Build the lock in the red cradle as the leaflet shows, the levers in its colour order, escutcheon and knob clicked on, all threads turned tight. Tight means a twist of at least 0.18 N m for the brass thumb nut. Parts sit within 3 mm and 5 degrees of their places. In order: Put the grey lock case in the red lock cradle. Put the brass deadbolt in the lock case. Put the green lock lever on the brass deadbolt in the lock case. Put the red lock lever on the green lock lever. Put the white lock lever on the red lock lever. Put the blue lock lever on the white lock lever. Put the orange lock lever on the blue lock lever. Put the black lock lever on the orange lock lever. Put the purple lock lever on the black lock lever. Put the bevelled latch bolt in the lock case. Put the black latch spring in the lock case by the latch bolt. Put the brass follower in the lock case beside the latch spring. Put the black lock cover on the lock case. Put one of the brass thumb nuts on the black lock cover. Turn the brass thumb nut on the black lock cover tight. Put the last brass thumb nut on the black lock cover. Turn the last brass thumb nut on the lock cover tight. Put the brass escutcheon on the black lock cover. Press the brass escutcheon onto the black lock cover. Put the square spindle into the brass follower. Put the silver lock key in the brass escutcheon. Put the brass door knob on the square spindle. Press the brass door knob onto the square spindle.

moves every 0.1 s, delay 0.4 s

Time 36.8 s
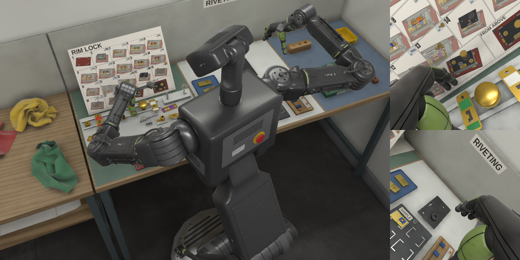C550 R575766592500600500440500580096t515488623i521606624m504606625r487607622l472604602e637743519 L419825562500600502538502408080t515501624i524406625m506406625r490460566l479461559e412776463

L501510498
L500510498
L500508499t500493500i500508500m500506500
L500504499500501500500t500487500i500514500m500512500
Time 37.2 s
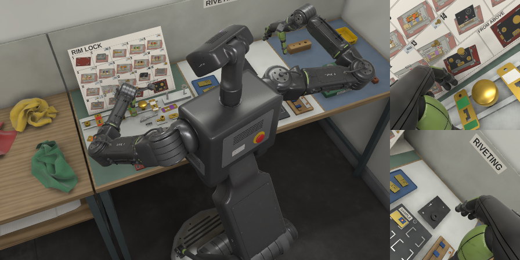C550 R575766592500600500440500580096t515488623i521606624m504606625r487607622l472604602e637743519 L419828562499600501538501408080t515501624i524406625m506406625r490460566l479461559e413778463

Li500514500m500512500
Lt501498500i499502500m500506500
Lt501491501i499503501m500501500r500500499
L499501498t501484501i499506501m500504500r500500497l501500498
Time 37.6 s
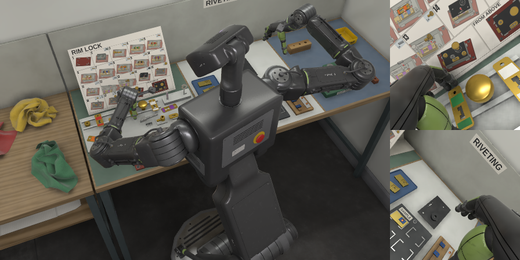C550 R575766592500600500440500580096t515488623i521606624m504606625r487607622l472604602e637743519 L419832562499600501538501407076t514500624i524410625m506409625r490460566l479461559e414779463

Lt501478500i499509500m500506499
Lr500500497l501499497
Lr500500497
Ll501500498
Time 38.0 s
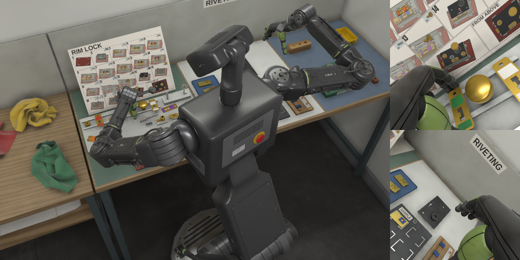C550 R575766592500600500440500580096t515488623i521606624m504606625r487607622l472604602e637743519 L419832562499600501537501407070t514499624i524413626m506413625r490460565l479461559e414779463

Lr500500497l500500498
L499498499
L499494499i500509500r500500497l500500498
L499491499501499501500
L500490499r500499497l500499498
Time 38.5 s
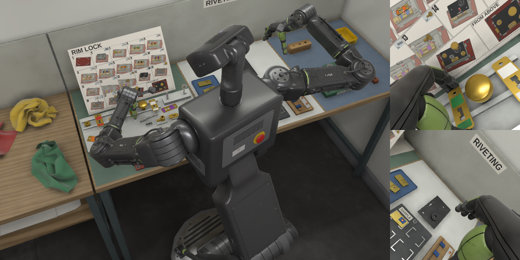C550 R576766592500600500440500580096t515488623i521606624m504606625r487607622l472604602e637743519 L419832562500600501537501407069t514498624i524414625m506413625r490460561l479460556e414779463

L500491498
L500492498
L500494499r500499499l500499499
hold
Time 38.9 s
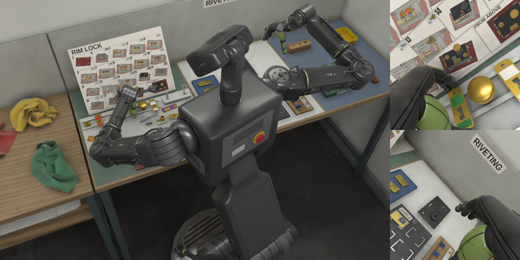C550 R575766592500600500440500580096t515488623i521606624m504606625r487607622l472604602e637743519 L419830562499600501538501408069t514497624i524413625m506412625r490460559l479460553e414778463

hold
Lr499499499
hold
hold
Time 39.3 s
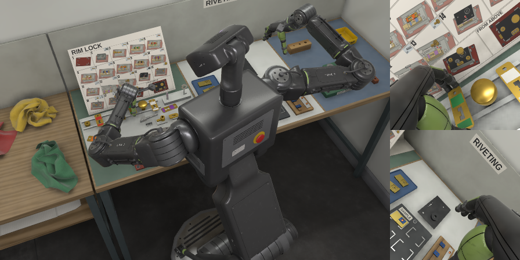C550 R575766592500600500440500580096t515488623i521606624m504606625r487607622l472604602e637743519 L419827562499600501538502408069t514497624i524413626m506412625r490459557l478459552e413778463

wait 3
L501489498500501499500
L502479494500504499500e491489497
L508478480500514500500
L515484465500524500500
L519491458500529499500
L519495458500531499500
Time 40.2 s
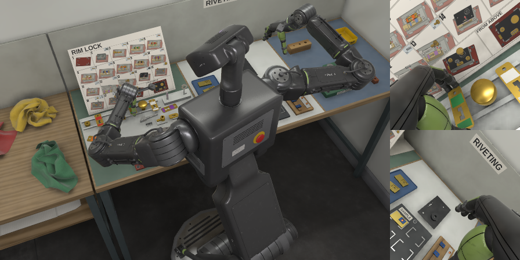C550 R575766592500600500440500580096t515488623i521606624m504606625r487607622l472604602e637743519 L420826562499600501538501407069t514497624i524413626m506412625r490458556l478458551e413777463

L519498460499531499500
L519499461499531499500
L519499462499532499500
L518499462500532500500
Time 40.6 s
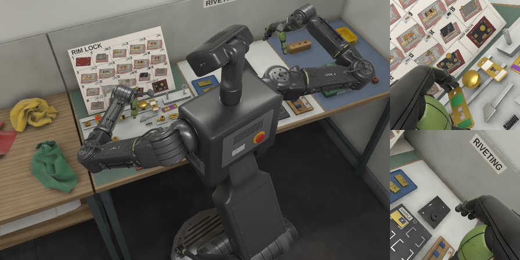C550 R575766592500600500440500580096t515488623i521606624m504606625r487607622l472604602e637743518 L427818548500600501502501400069t514497624i524413626m506412625r490458556l478458551e404771448

L518499461500532500500
L518501460499531499500
L519502459499531499500e497493488
L519503458499531500500
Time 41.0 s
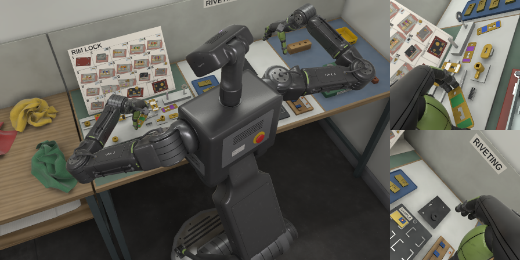C550 R575766592500600500440500580096t515488623i521606624m504606625r487607622l472604602e637743519 L434818533501600500461500408069t514497624i524413626m506412625r490458556l478458551e401768439

L516509464499526500500
L513515473499519499500
L507514484499511499500
L502510494
